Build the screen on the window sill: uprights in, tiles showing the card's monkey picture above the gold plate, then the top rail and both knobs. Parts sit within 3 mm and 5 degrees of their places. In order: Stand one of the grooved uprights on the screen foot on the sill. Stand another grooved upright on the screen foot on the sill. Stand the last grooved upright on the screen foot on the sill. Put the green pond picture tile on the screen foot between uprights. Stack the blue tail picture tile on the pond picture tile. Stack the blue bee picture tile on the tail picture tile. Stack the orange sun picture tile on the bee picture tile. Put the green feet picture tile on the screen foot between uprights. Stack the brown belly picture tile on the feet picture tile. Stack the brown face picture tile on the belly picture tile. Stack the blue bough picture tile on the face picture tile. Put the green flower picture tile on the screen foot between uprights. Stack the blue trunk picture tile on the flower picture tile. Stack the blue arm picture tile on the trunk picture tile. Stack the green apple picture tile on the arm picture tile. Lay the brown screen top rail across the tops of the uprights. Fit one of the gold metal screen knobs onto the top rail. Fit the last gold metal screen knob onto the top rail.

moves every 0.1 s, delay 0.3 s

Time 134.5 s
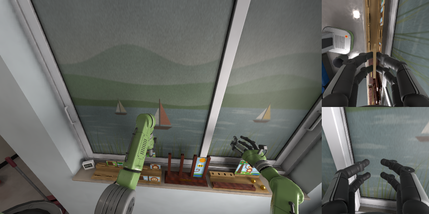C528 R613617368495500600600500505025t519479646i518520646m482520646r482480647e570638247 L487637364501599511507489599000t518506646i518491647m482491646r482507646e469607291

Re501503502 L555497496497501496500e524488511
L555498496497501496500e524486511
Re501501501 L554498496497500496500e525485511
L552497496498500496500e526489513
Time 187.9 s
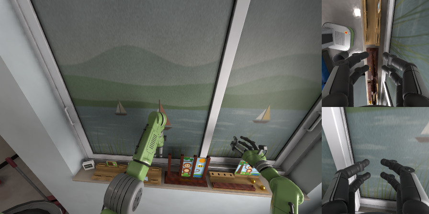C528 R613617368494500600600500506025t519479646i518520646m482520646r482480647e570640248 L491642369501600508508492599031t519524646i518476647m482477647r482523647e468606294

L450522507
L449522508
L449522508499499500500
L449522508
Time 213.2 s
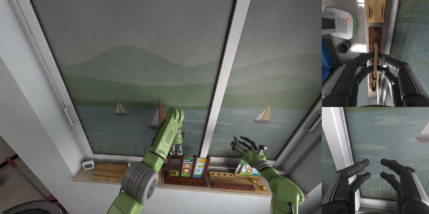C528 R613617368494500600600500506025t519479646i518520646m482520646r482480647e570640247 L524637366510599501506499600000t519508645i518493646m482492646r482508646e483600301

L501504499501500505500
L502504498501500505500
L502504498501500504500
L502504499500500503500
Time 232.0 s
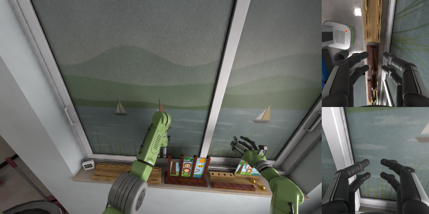C528 R613617368494500600600500506025t519479646i518520646m482520646r482480647e570640248 L496642368501600508507492599032t519524647i518476647m482476647r482523646e471607294

L462540496499500500500
L462541495499500500500
L462541495499500501500
L463540496499500501500
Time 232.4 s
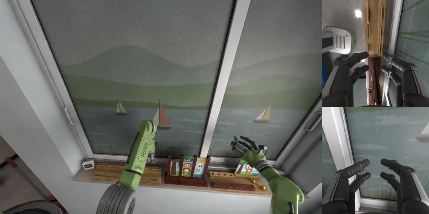C528 R613617368494500600600500506025t519479646i518520646m482520646r482480647e570640248 L479656367501600507507493599032t519524647i518476647m482476647r482523646e463616289

L463539496499500500500
L464536495499500500500
L466531496
L470525496
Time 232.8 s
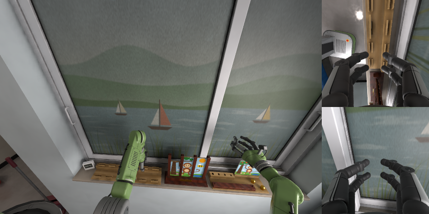C528 R613617368494500600600500506025t519479646i518520646m482520646r482480647e570640248 L462676365501600504508496600032t519524647i518476647m482476647r482523646e458625286

L475518496500500501500
L484510497
L491505499
L495502499
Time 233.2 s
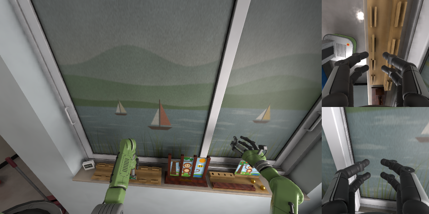C528 R613617368494500600600500506025t519479646i518520646m482520646r482480647e570640248 L450686363501600504508496600032t519524647i518476647m482476647r482523646e454629284

hold
hold
hold
L500500499
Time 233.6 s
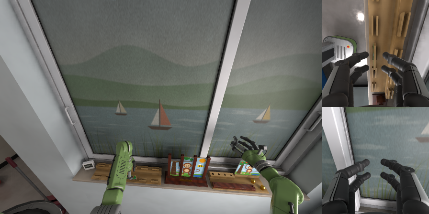C528 R613617368494500600600500506025t519479646i518520646m482520646r482480647e570640248 L446689363500600504508496600032t519524647i518476647m482476647r482523646e454630284

hold
hold
hold
hold
hold
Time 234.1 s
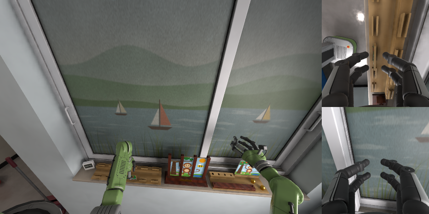C528 R613617368494500600600500506025t519479646i518520646m482520646r482480647e570640248 L447689363500600504508496600032t519524647i518476647m482476647r482523646e454630284

hold
L501499499
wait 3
L500503499t500494500i500505500m500505500r500496500
L501507498
L501512498t500494500i500505500m500505500r500496500
L500515499t500494500i500505500m500505500r500496500
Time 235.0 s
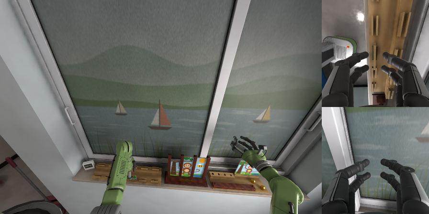C528 R613617368494500600600500506025t519479646i518520646m482520646r482480647e570640248 L447690363500600504507496600027t519521647i518478647m482478647r482522646e454630284

L500513499t500494500i500505500m500505500r500496500
L500509499t500494500i500505500m500505500r500496500
L500504499t500494500i500506500m500505500r500495500
Lt500494500i500505500m500505500r500496500
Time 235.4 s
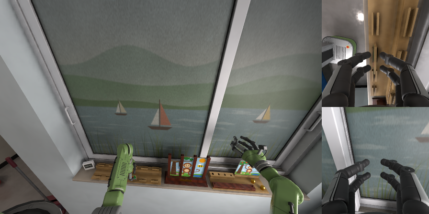C528 R613617368494500600600500506025t519479646i518520646m482520646r482480647e570640248 L447695363500600503508497600015t519514647i518483647m482483647r482518646e454632284

Lt500494500i500506500m500505500r500495500
Lt500495500i500506500m500506500r500495501
Lt500499499i500501499m500506499r500495500
Lm500501499r500495500
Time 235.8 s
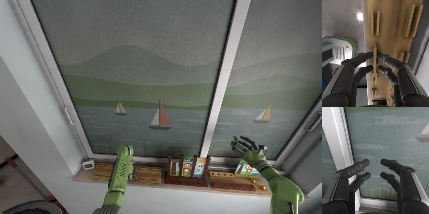C528 R613617368494500600600500506025t519479646i518520646m482520646r482480647e570640248 L447696363500600504508496600004t519508647i518488647m482489647r482513646e454633284

Lt500497498i500503498m500503499r500498499
Lt500488495i500516494m500514494r500487494
L499495499t500480491i500527487m500526486r500477487
L499488499t500475486i500534480m500534479r500469481
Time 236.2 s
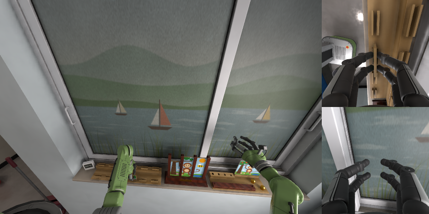C528 R613617368494500600600500506025t519479646i518520646m482520646r482480647e570640248 L447696363500600504508496600004t519508647i518489647m482490647r482509647e454633284

L500478499m500532480
L501469499
L504461499e501481503
L509457499
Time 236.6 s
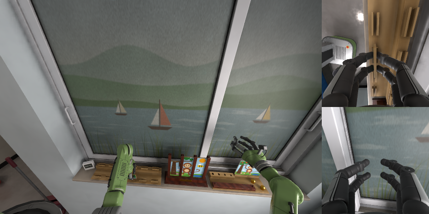C528 R613617368494500600600500506025t519479646i518520646m482520646r482480647e570640247 L447692363500600504508496600000t519506647i518491647m482492646r482508646e454631283

L517456499501500499500
L525457499
L532458500501500500500
L538460500502500500500e512487505
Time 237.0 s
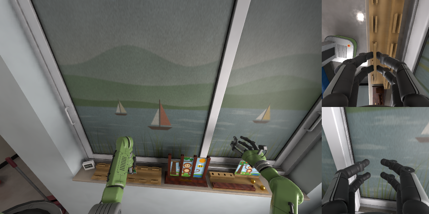C528 R613617368494500600600500506025t519479646i518520646m482520646r482480647e570640248 L451675363500600505507495600000t519506647i518491647m482492646r482508646e455624284

L540460499502500500500e513490506
L540460499502500499500e514489508
L540460499502500499500e514487511
L539461499502500499500e515485511
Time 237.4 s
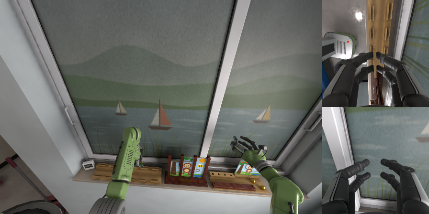C528 R613617368494500600600500506025t519479646i518520646m482520646r482480647e570640248 L468655364500600508507492599000t519506647i518491647m482492646r482508646e459618285

L539465499
L539471499501500499500
L540479499500500498500
L540486498498500497500
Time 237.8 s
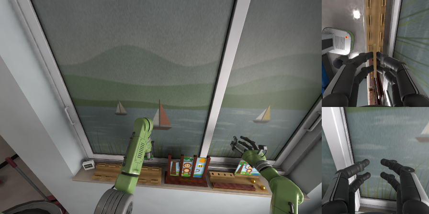C528 R613617368495500600600500505025t519479646i518520646m482520646r482480647e570640248 L485640364501599511507489599000t519506647i518491647m482492646r482508646e466612289

L541493498497500496500
L541496498497501496500
L540498498496501496500e517490511
L540497498497500496500e517487510
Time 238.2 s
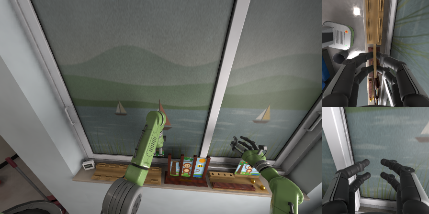C528 R613617368495500600600500505025t519479646i518520646m482520646r482480647e570640248 L500635364504600508507491599000t519506647i518491647m482492646r482508646e473606293

L536497497497500497500e515488508
L530498497498500497500e514492508
L520499498499500497500
L512499499499500498500
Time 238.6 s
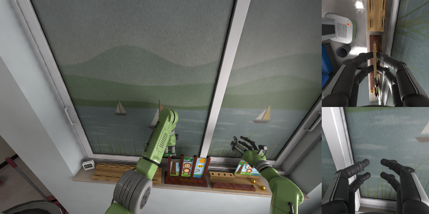C528 R613617368495500600600500505025t519479646i518520646m482520646r482480647e570640247 L517635363508600503507496600000t519506647i518491647m482492646r482508646e480601297

L505499499
hold
hold
hold
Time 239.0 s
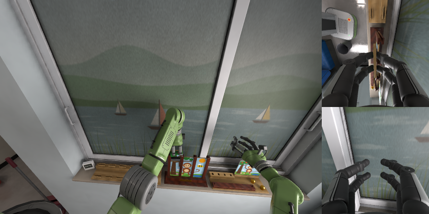C528 R613617368494500600600500506025t519479646i518520646m482520646r482480647e570640247 L524635363510599501507498600000t519506647i518491647m482492646r482508646e483600299

hold
hold
hold
hold
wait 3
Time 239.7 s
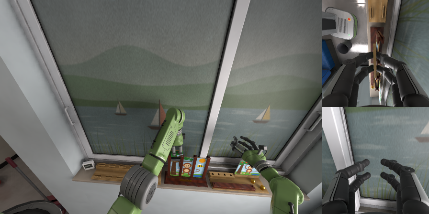C528 R613617368494500600600500506025t519479646i518520646m482520646r482480647e570640247 L524635363510599501507498600000t519506647i518491647m482492646r482508646e483600299

L498499498
hold
L498499499
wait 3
L499499501
L499499502500501500500
L499499504
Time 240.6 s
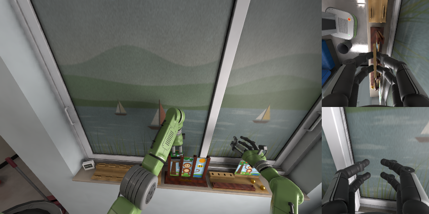C528 R613617368494500600600500506025t519479646i518520646m482520646r482480647e570640247 L524635363510599501507498600000t519506647i518491647m482492646r482508646e482600299

L499500504500502501500
L500500505
L500500504501501501500
L499500504501501501500
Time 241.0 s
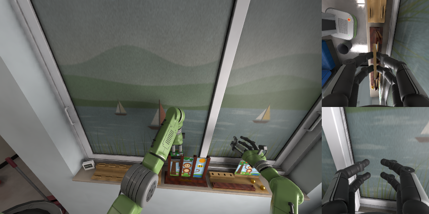C528 R613617368494500600600500506025t519479646i518520646m482520646r482480647e570640247 L524635365510600501509498600000t519506647i518491647m482492646r482508646e483599300

L499501503
L499502501500501500500
L498503499
L496503499
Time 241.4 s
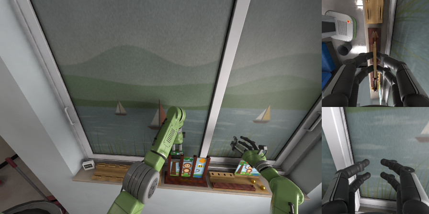C528 R613617368494500600600500506025t519479646i518520646m482520646r482480647e570640247 L524635367508600501510498599000t519506647i518491647m482492646r482508646e484599302

L494502499
L495502499500500501500
L498503499500500503500
L501504499501500505500
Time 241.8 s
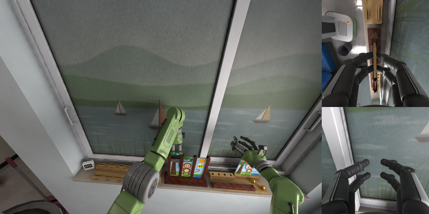C528 R613617368494500600600500506025t519479646i518520646m482520646r482480647e570640247 L523637367508600501511498599000t519506647i518491647m482492646r482508646e483600302

L502505499501500506500
L502504499501500505500
L502504498500500503500
L501505498500500502500
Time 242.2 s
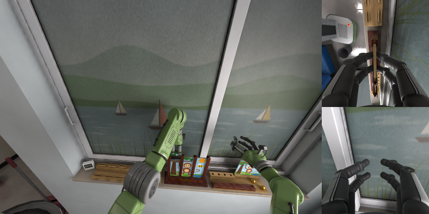C528 R613617368494500600600500506025t519479646i518520646m482520646r482480647e570640247 L523638367502600502511498599000t519506647i518491647m482492646r482508646e485599302

L500503499
L499501499501500501500
hold
L499500498500500500500
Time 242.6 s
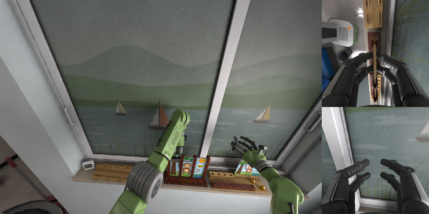C528 R613617368494500600600500506025t519479646i518520646m482520646r482480647e570640247 L524640367499600502511498599000t519506647i518491647m482492646r482508646e487599302

hold
hold
L498499499
L498501499t500482490i500526486m500525485r500477487
L498505499500499499500t500485493i500521490m500520490r500482491
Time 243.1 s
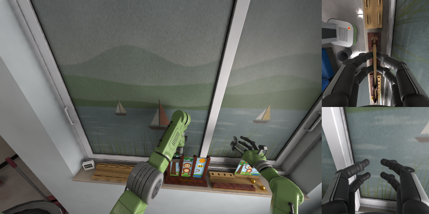C528 R613618368494500600600500506025t519479646i518520646m482520646r482480647e570640247 L524641367498600502511498599000t519506647i518491647m482492646r482508646e487600302

L498511499501498499500t500488494i500517492m500517492r500485493
L498518498501498499500t500490496i500514494m500514494r500488495
L499520498501498499500t500491496i500513495m500512495r500490496
L499519498501498499500t500492497i500511496m500510496r500491497
L499514499t500493497i500510496m500509496r500492497
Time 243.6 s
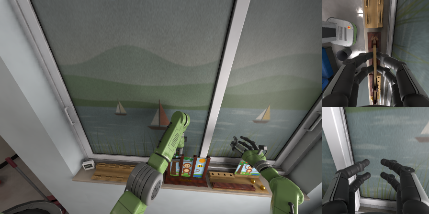C528 R613617368494500600600500506025t519479646i518520646m482520646r482480647e570640247 L524644367499600503509498600000t519507647i518490647m482492647r482508646e486604301

L499509499i500509496
L499503499i500509497m500508497r500493497
Lt500494498
Li500508497r500494497
